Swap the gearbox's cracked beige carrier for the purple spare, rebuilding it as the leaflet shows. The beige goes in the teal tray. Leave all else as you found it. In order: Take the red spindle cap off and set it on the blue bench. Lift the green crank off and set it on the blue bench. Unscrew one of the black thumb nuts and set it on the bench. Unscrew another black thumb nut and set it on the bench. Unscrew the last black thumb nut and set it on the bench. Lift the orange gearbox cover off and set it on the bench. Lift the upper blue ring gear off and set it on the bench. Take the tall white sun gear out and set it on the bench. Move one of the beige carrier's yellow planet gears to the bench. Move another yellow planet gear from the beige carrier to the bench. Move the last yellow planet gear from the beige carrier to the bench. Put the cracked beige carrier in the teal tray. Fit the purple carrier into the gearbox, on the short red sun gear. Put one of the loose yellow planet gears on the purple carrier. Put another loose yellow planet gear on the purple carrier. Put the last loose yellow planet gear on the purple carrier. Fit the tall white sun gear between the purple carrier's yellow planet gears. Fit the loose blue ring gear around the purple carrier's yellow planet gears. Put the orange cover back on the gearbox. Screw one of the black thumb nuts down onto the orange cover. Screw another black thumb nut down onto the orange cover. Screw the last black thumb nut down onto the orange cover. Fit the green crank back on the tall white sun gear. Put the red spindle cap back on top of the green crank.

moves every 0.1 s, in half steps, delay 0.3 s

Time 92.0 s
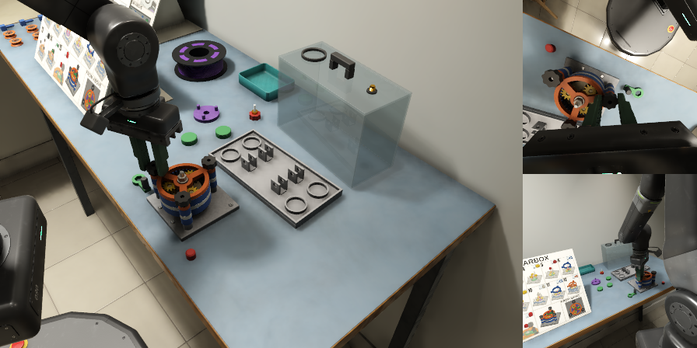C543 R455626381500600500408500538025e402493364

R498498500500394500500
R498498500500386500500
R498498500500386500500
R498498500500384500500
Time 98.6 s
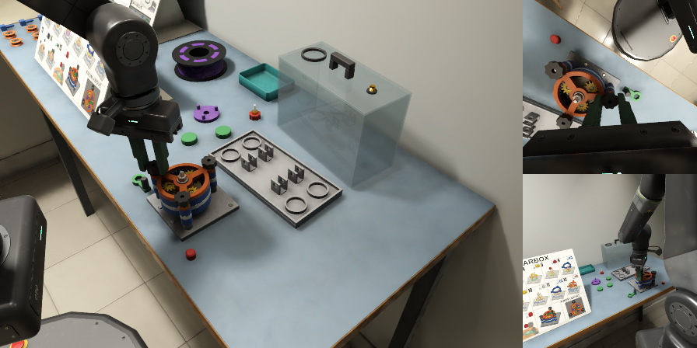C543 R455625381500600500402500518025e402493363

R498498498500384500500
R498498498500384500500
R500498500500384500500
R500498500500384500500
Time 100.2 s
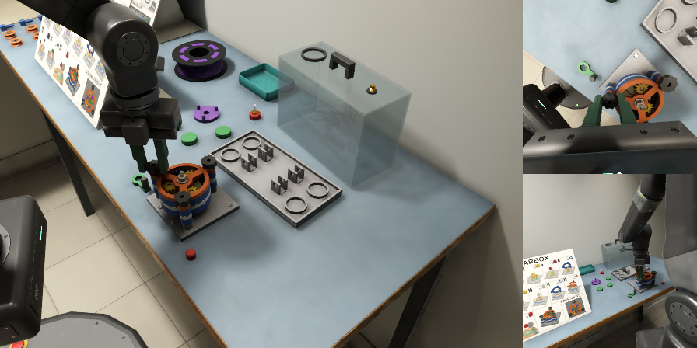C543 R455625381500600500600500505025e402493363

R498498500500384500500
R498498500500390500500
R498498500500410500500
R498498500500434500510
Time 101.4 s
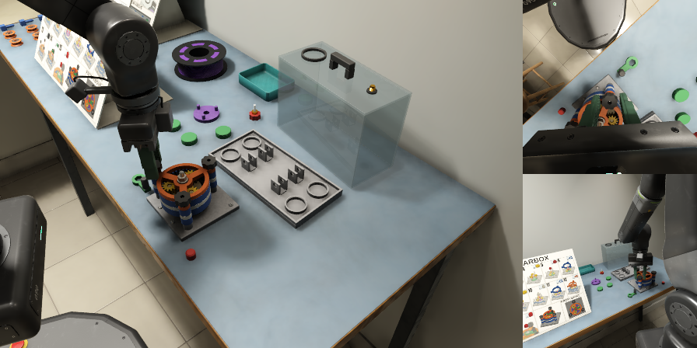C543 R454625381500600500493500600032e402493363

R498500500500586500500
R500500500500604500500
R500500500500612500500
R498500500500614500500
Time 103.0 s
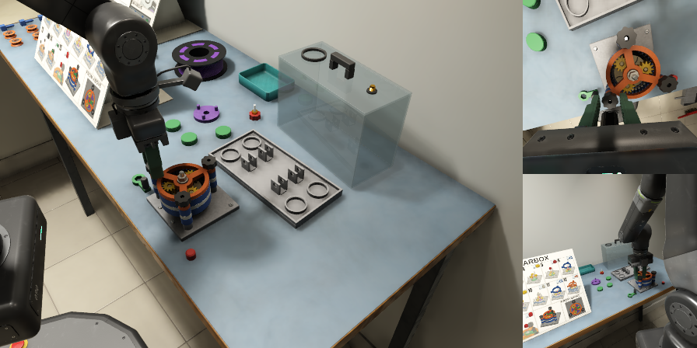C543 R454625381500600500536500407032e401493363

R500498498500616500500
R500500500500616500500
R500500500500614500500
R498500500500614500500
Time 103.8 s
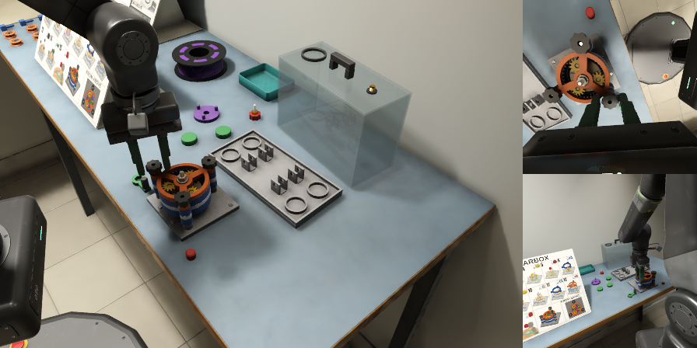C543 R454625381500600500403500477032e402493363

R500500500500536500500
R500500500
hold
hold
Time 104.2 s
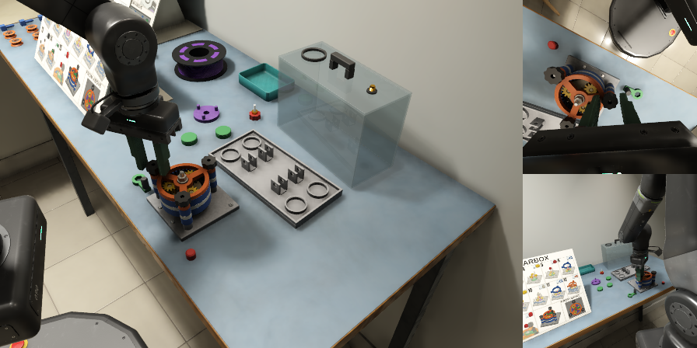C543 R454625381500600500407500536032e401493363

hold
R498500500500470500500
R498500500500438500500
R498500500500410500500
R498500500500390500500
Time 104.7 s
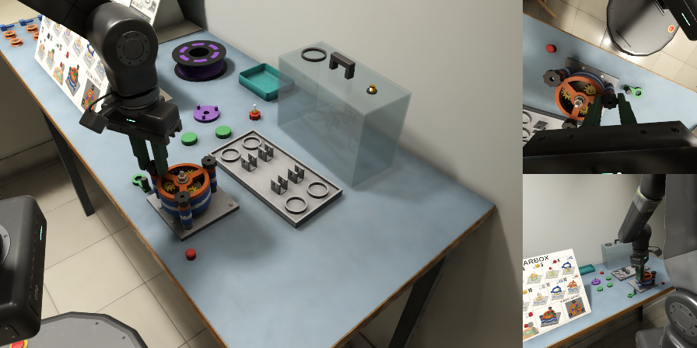C543 R454625381500600500407500536025e402493363

R498500500500382500500
R498500500500380500500
R498500500500380500500
R498500500500380500500
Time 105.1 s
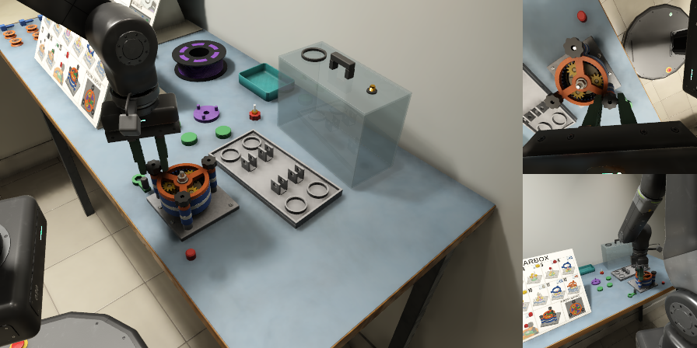C543 R455625381500600500406500467025e401493363

R498500500500382500500
R498500500500382500500
R498500500500380500500
R498500500500380500500
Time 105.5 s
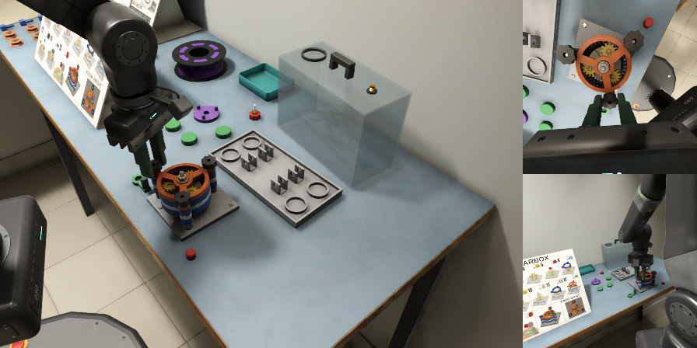C543 R455625381500600500466500406025e401493363

R498500500500380500500
R498500500500380500500
R498500500500380500500
R498500500500380500500
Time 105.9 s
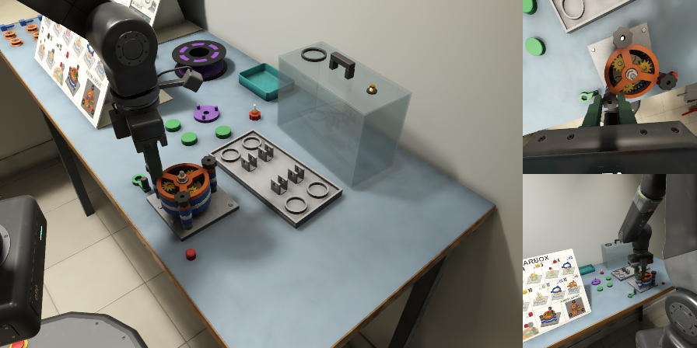C543 R455625381500600500551500414025e401493363

R498500498500380500500
R498500498500380500500
R498500498500380500500
R498500500500380500500
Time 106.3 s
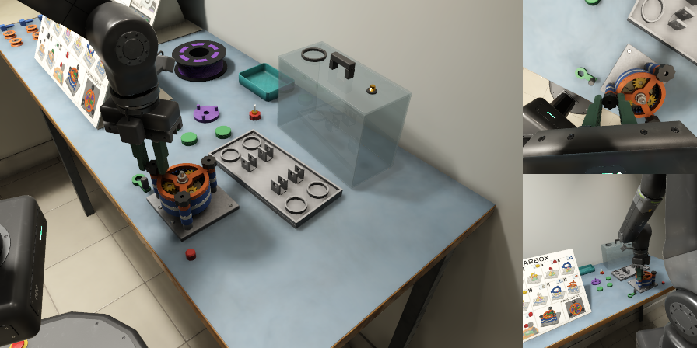C543 R455625381500600500599500485025e401493363

R498500500500382500500
R498500500500382500500
R498500500500380500500
R500500498500384500500
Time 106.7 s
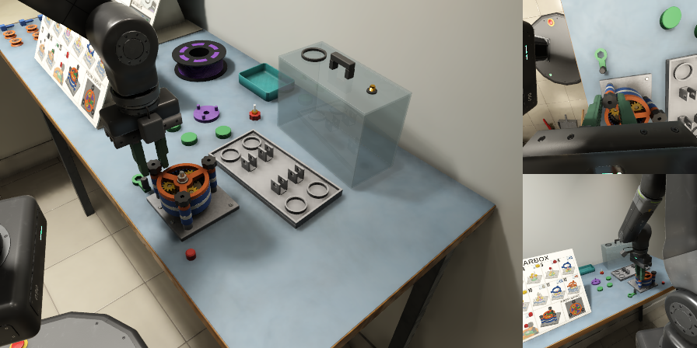C543 R454625381500600500574500567025e401493363

R500500498500404500500
R500498500500430500500
R498496500500462500500
R500494500
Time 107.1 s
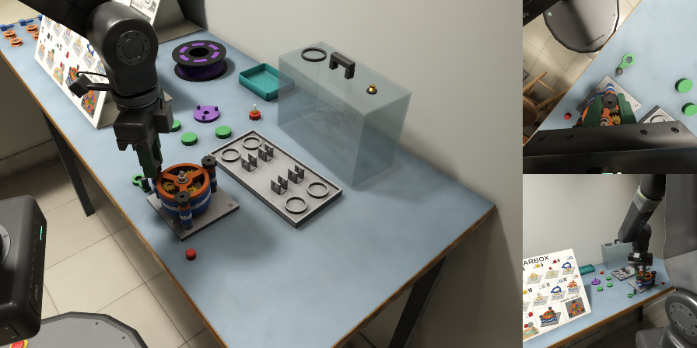C543 R454625381500600500498500600025e401493363

hold
hold
hold
R498490500
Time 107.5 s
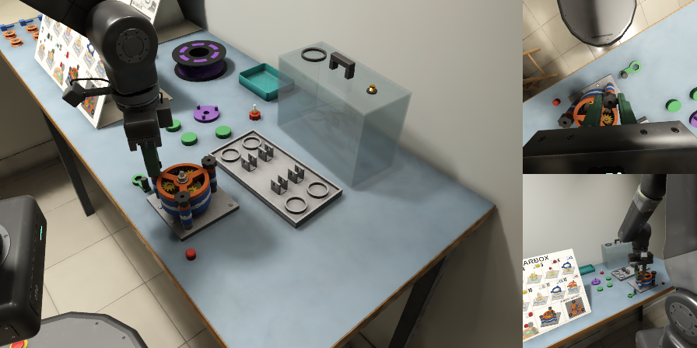C543 R455624381500600500475500597025e401492363

R498480498
R498478498
R500482500
R500490500
R500496500
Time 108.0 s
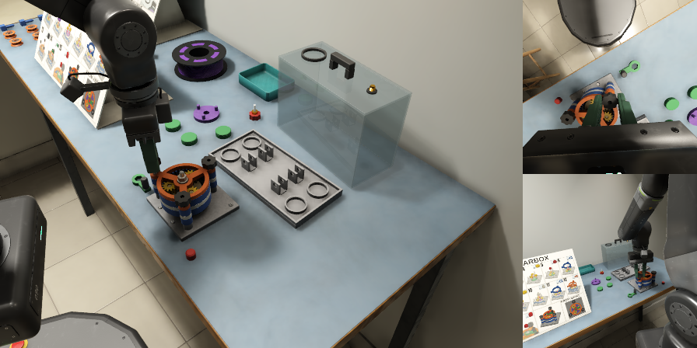C543 R454622381500600500475500597025e399492362

hold
hold
R498492500500514500500
R496486501500530500500
R485488510500554498500
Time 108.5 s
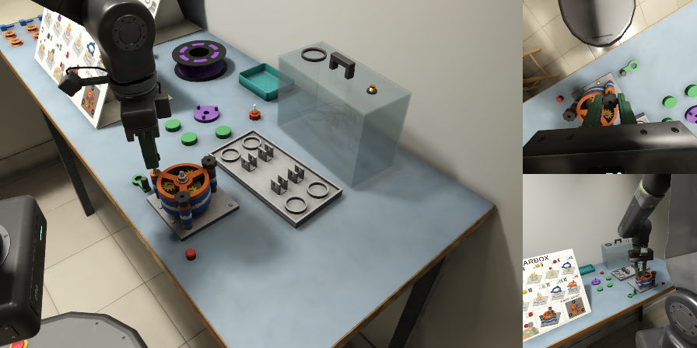C543 R454620381500600500475500597025e398491360

R473492521500576498500
R462494530500592500500
R456498533502602500500
R451500534502608500500
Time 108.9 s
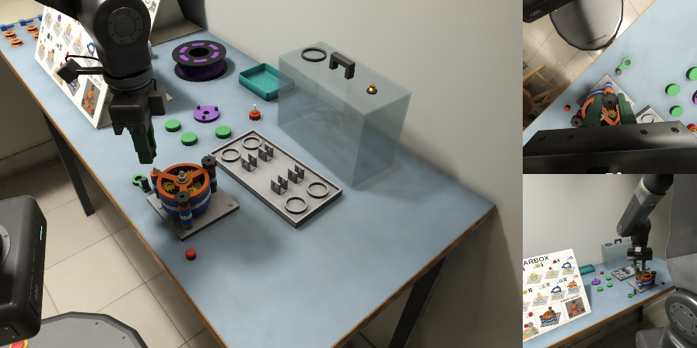C543 R452618382500600500505500600025e395491359

R451500536500608500500
R453502534500608502500
R456508533502610502500
R460518529502610500500
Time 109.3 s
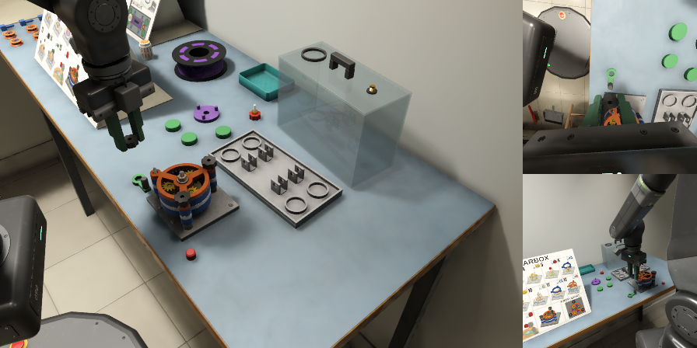C543 R443617390501600500572500569025e390490358

R465532526500608500500
R473550521500608500500
R482566514502604500500
R491572507502590500500
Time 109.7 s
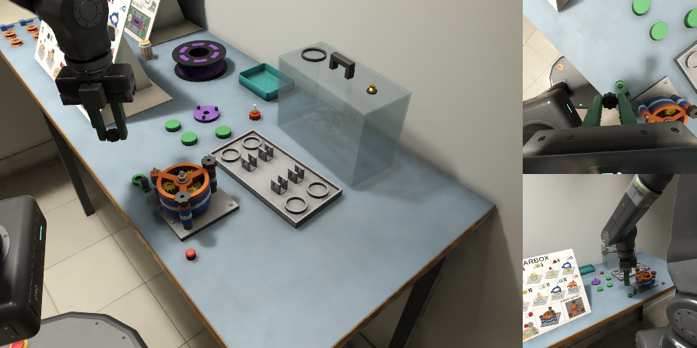C543 R434620396500600500600499497025e388490360

R498568502502572500500
R498554500500552500500
R498538498500534500500
R500526498500516500500
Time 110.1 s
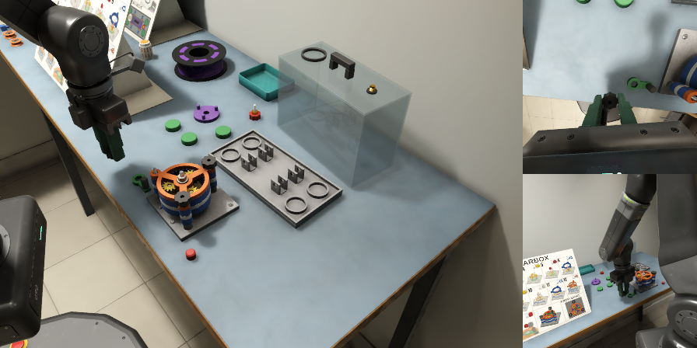C543 R430634399500600500574500432025e394493372

R500518498502506500500
hold
R498502498500500500500
hold
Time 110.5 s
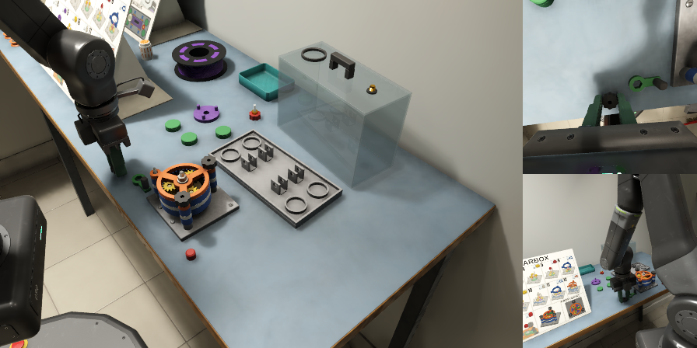C543 R431642399500600500558500418025e401497382

R500500498
R500500498500500500510
R500500498500500500509
hold
hold
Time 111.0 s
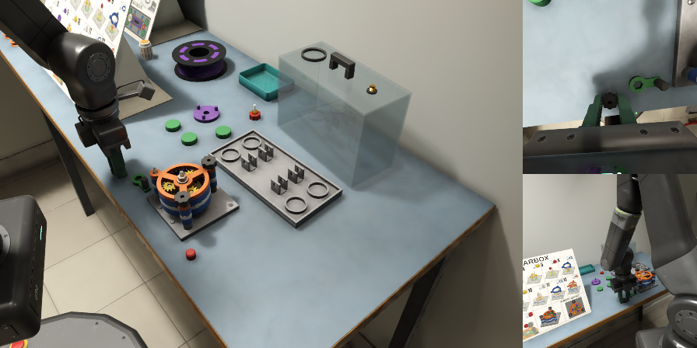C543 R430643399500600500557500418025e401498383

hold
hold
hold
hold
R500488500
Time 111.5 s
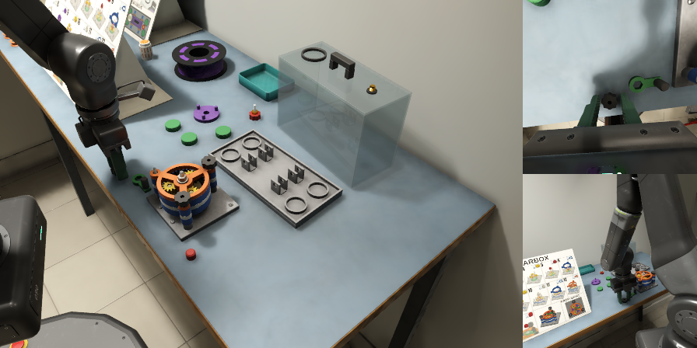C543 R430643399500600500557500418034e401498384

R500474500500502500500
R498462498500518500500
R498454498500540500500
R502440496500570500500
R507426493500594500500
R516428484500608500500
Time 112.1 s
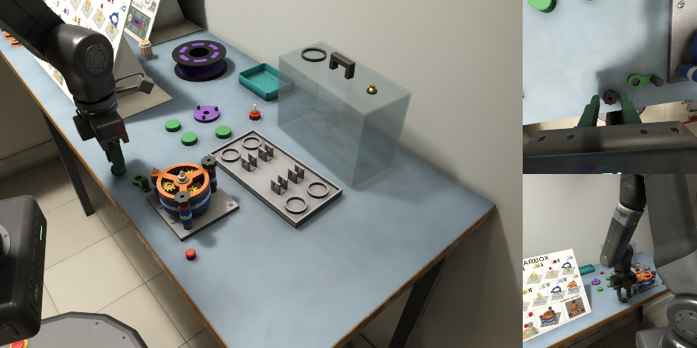C543 R430638399500600500553500415034e398495378

R528440471500614500500
R543460459500618500500
R555476446500618500500
R566490438500618500500
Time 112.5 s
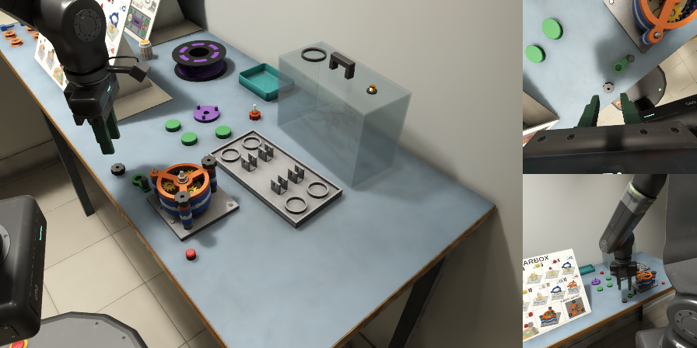C543 R432624398500600500492500400034e389491364

R573496433500618500500
R575500431498616500500
R573502429498616500500
R571502430498614500500
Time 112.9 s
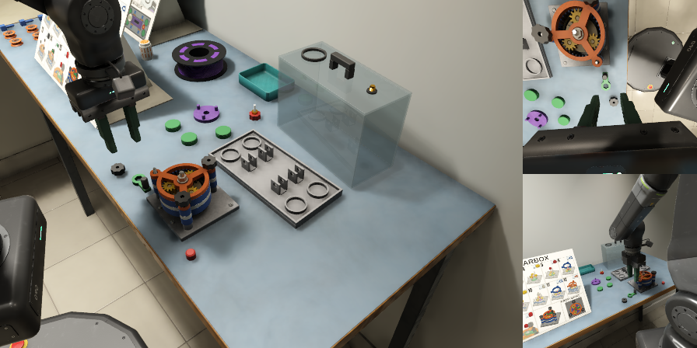C543 R443618387500600501418500442034e389490358

R569500434498608498500
R557502445498590498500
R543504459498570500500
R525508475498548500500
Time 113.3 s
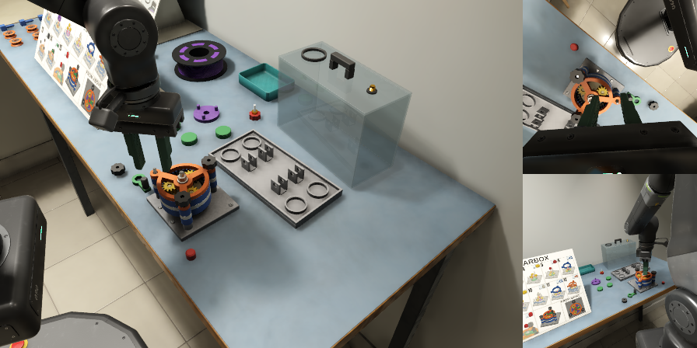C543 R459618372499600501403499525034e398491357

R512512487500528498500
R502510496500512498500
R500504500
hold
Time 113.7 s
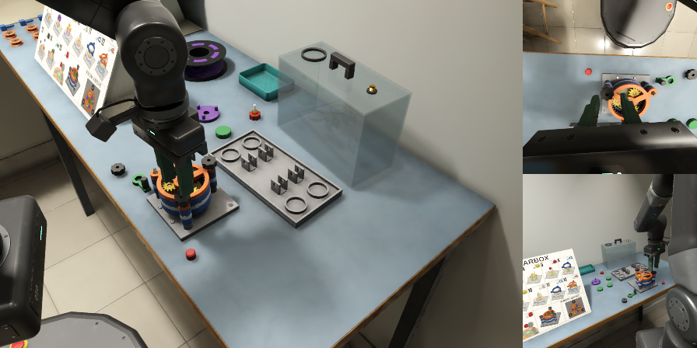C543 R469619363499600500430500571034e405493357

hold
R500512500
R498524500
R498528500
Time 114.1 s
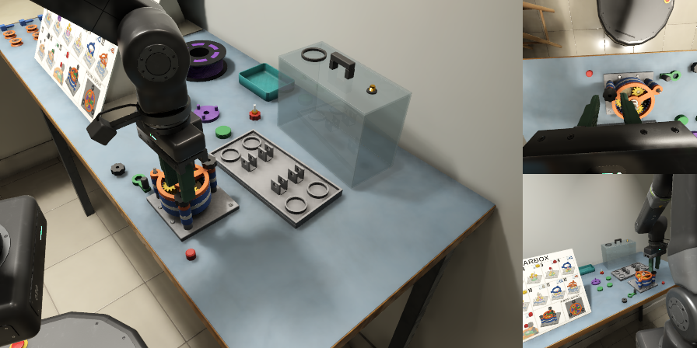C543 R469620363500600500434500575034e407493357

R498524500
R498514500
hold
R498500500
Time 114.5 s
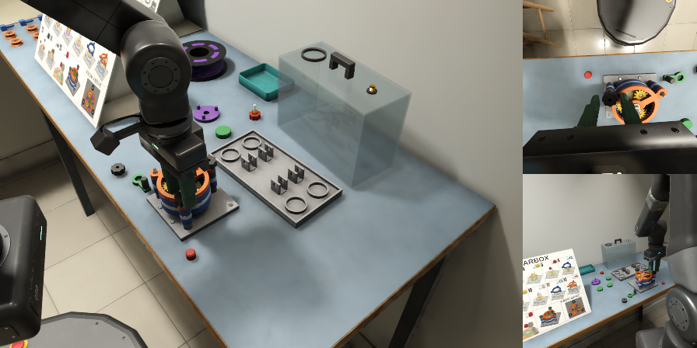C543 R469625363500600500434500575034e410494358

R498500500500500500466
hold
hold
hold
hold
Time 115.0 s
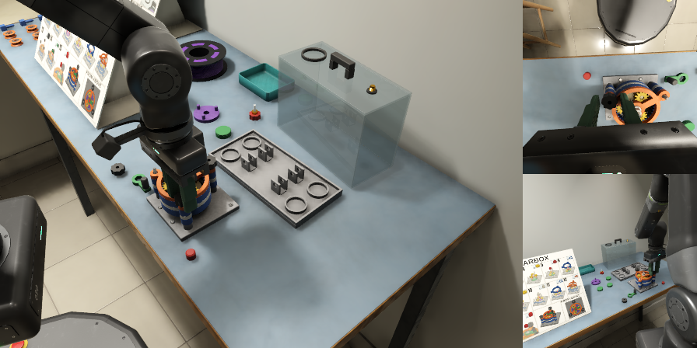C543 R469626363500600500434500575034e412495359

hold
R500498500500470500500
R500498500500438500500
R500498500500410500500
R500498500500392500500
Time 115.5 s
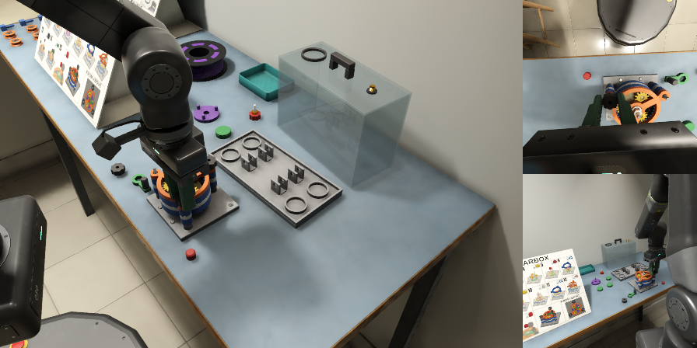C543 R469626363500600500432500573025e412495359

R500498500500382500500
R498498500500380500500
R498498500500380500500
R498498500500380500500
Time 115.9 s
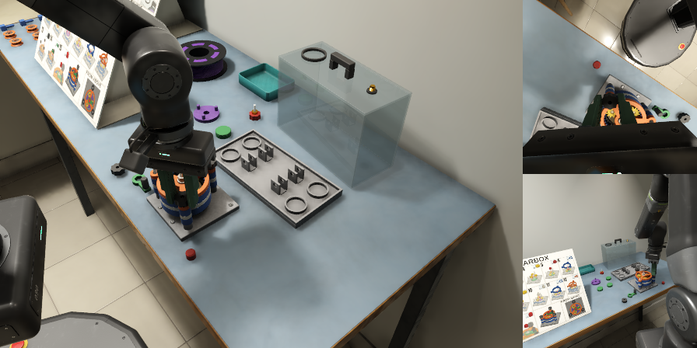C543 R469626363500600500401500513025e412495359

R498498500500380500500
R498498500500380500500
R498498500500380500500
R498498500500380500500
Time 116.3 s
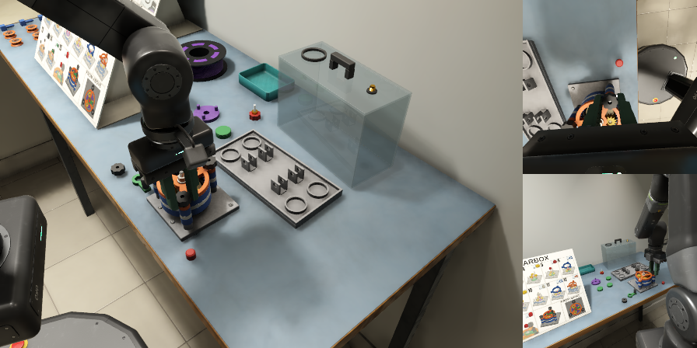C543 R469626363500600500428500431025e412495359

R498498500500380500500
R498498500500380500500
R498498500500380500500
R498498500500380500500
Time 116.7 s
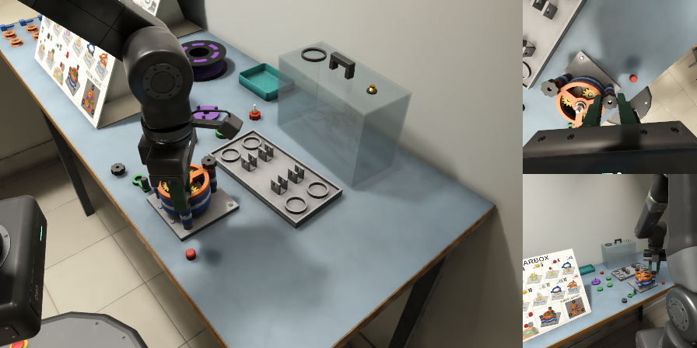C543 R469626363500600500508500400025e412495359

R498498500500380500500
R498498498500382500500
R498498498500382500500
R498498498500380500500
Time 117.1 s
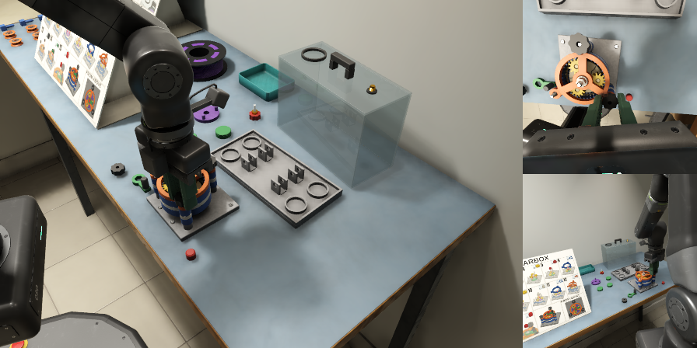C543 R469626363500600500582500443025e412495359

R498498498500380500500
R498498498500380500500
R498498498500380500500
R498498498500384500500
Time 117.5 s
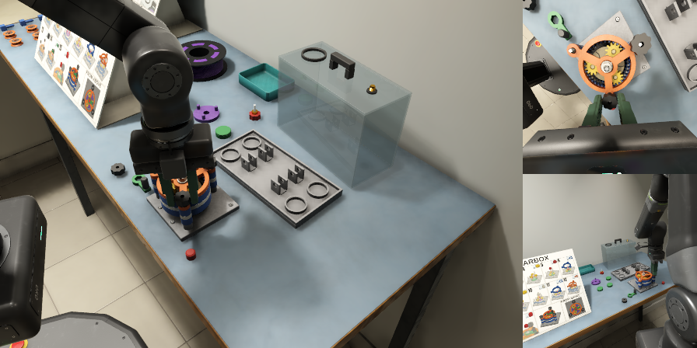C543 R469626363500600500596500527025e412495359

R500498498500404500500
R500498500500432500510
R500498500500464500507
R500498500500486500500
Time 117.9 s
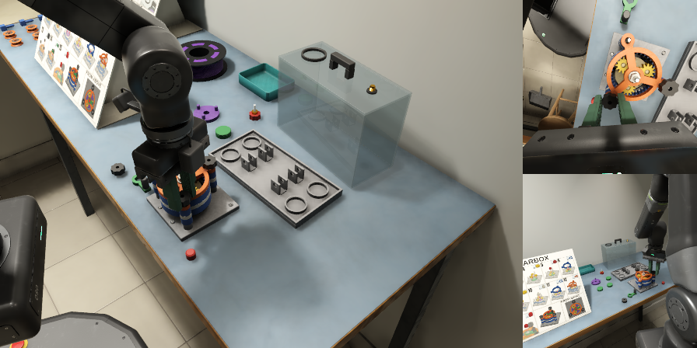C543 R469626363500600500543500590025e412495359

hold
R498500498500506500500
R498500498500530500500
R498500500500558500500
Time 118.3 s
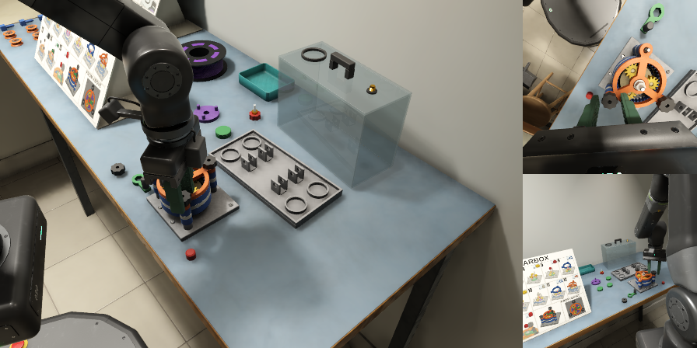C543 R469626363500600500520500598035e412495359

R498500500500586500500
R498500500500604500500
R498498500500612500500
R500498500500616500500
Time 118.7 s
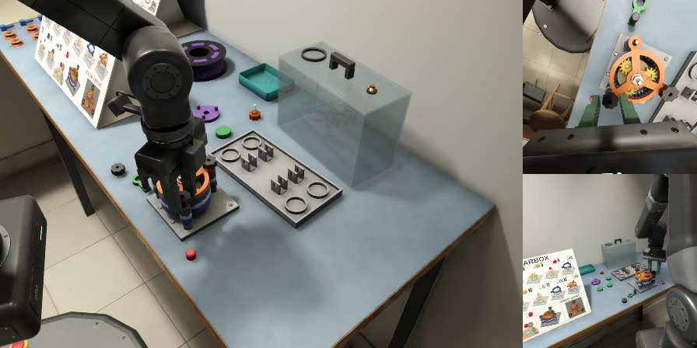C543 R469626363500600500548500588032e412495359

R500498500500616500500
R498500500500616500500
R498500500500614500500
R498500500500614500500
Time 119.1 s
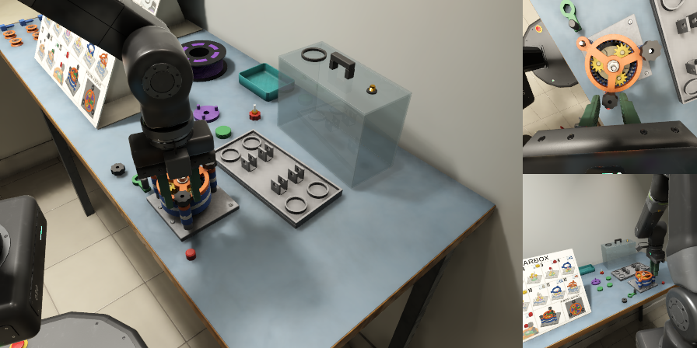C543 R469626363500600500597500524032e412495359

R500498500500616500500
R498498500500616500500
R498500500500616500500
R498500500500614500500
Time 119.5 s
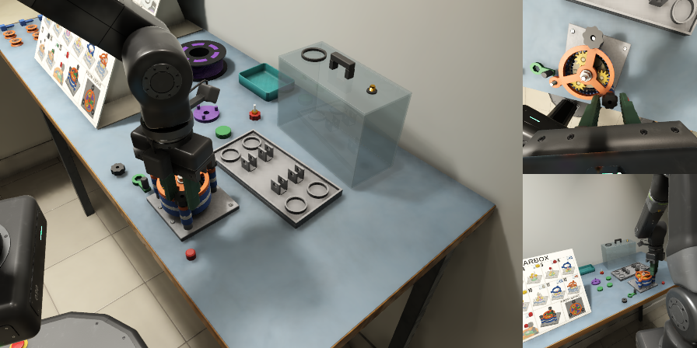C543 R469626363500600500582500443032e412495359

R500500500500614500500
R500498500500616500500
R498498500500616500500
R498500500500616500500
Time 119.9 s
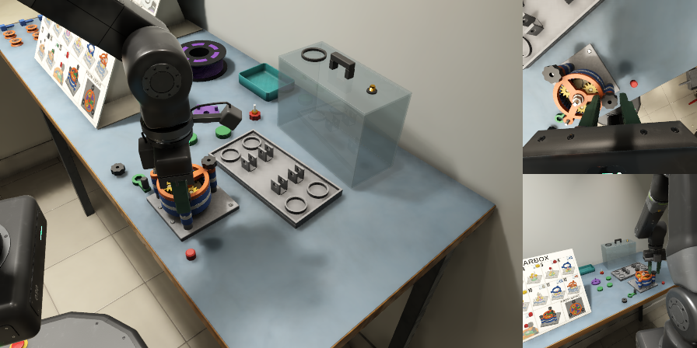C543 R469626363500600500511500401032e412495359

R498500500500614500500
R500500500500614500500
R498498500500616500500
R498498500500616498500
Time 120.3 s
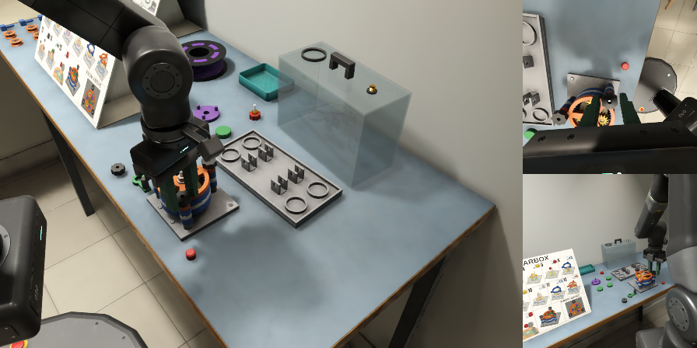C543 R469626363500600500432500427032e412495359

R498498500500616498500
R498500500500612500500
R500500500500592500500
R500500500500566500468
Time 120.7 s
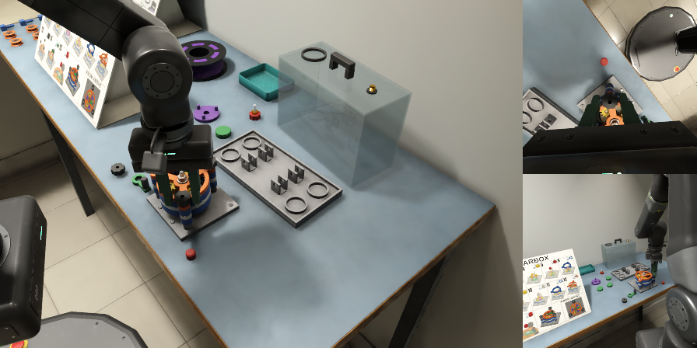C543 R469626363500600500400500504032e411495359

R498498500500534500500
R498498500500512500500
hold
hold
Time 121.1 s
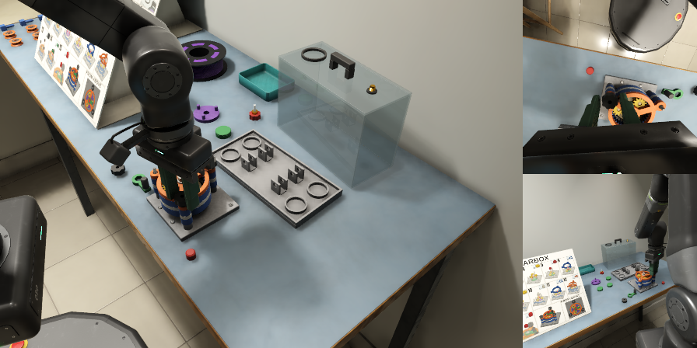C543 R469626363500600500420500560032e412495359

hold
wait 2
R498500500500470500500
R498500500500440500500
R498500500500414500500
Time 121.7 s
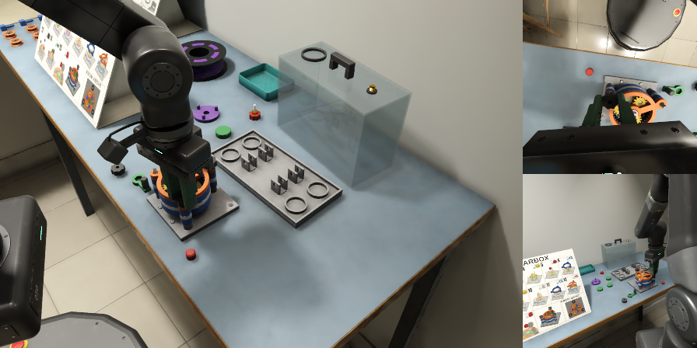C543 R469626363500600500421500561025e411495359

R498500500500396500500
R498500500500386500500
R498500500500384500500
R498500500500384500500
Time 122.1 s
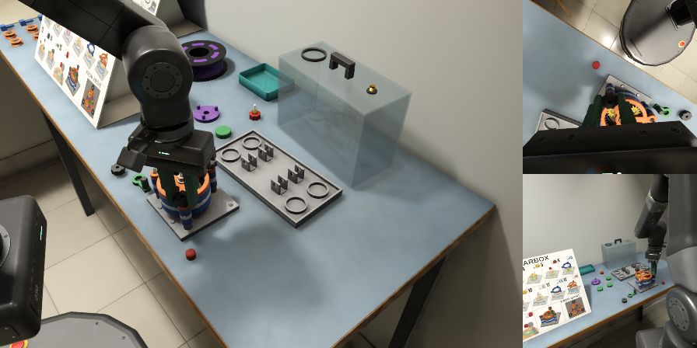C543 R469626363500600500401500517025e411495359

R498500500500384500500
R498500500500384500500
R498500500500386500500
R498500500500386500500
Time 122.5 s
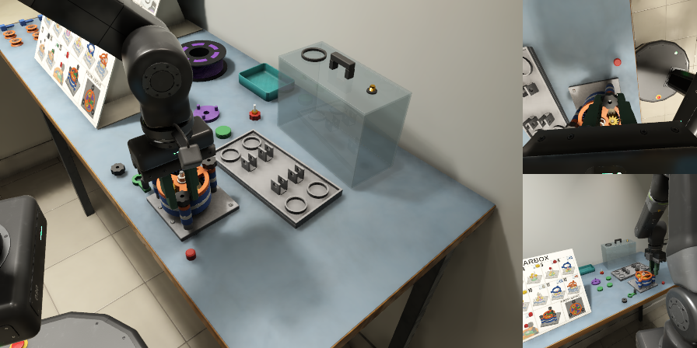C543 R469626363500600500422500437025e411495359

R498500500500384500500
R498500500500384500500
R498500500500384500500
R498500500500384500500
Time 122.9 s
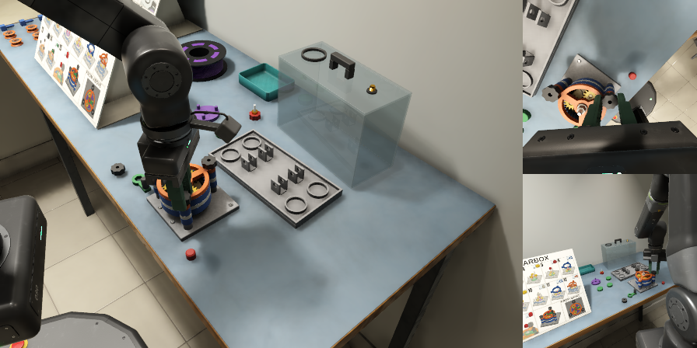C543 R469626363500600500496500400025e411495359

R498500500500386500500
R498500500500386500500
R498500500500384500500
R498500500500384500500
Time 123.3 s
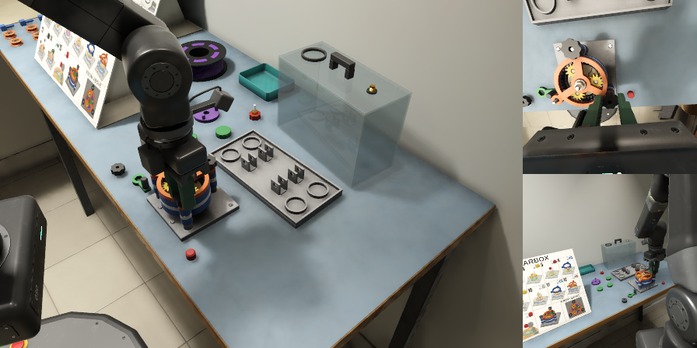C543 R469626363500600500573500432025e411495359

R498500500500384500500
R498500500500384500500
R498500500500384500500
R498500500500386500500
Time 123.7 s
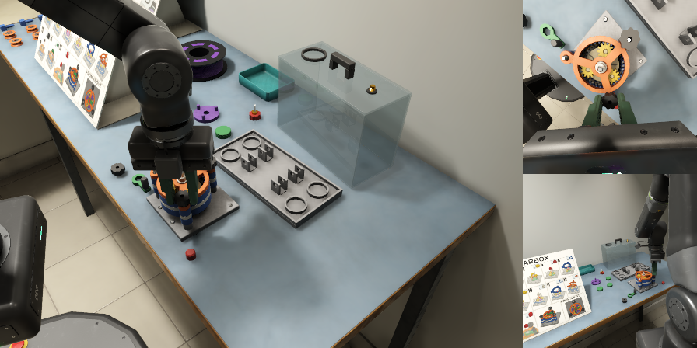C543 R469626363500600500599500510025e411495359

R498500500500390500500
R498500500500408500500
R498500500500432500510
R498500500500464500507
